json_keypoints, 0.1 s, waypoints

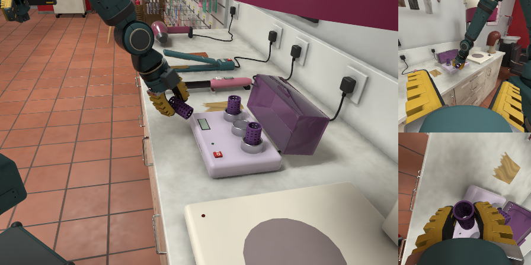R 528 -302 953, 38 -26 -89, 90 -13 42, 32. L 460 98 1142, 2 -100 -7, -98 -1 -18, 87. Camera -20 -707 1304, 72 43 -54, 53 -85 3
{"right": {"points": [482.3, -271.3, 1059.3, 504.4, -299.0, 941.8, 550.8, -305.6, 963.5]}, "left": {"points": [457.8, 217.6, 1150.5, 407.7, 97.4, 1132.8, 513.0, 98.3, 1151.6]}}

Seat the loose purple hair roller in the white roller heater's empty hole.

{"right": {"points": [479.8, -283.8, 1063.7, 512.6, -305.7, 947.9, 551.5, -318.3, 970.8]}, "left": {"points": [457.7, 217.3, 1150.7, 407.6, 97.1, 1132.9, 513.0, 98.1, 1151.7]}}
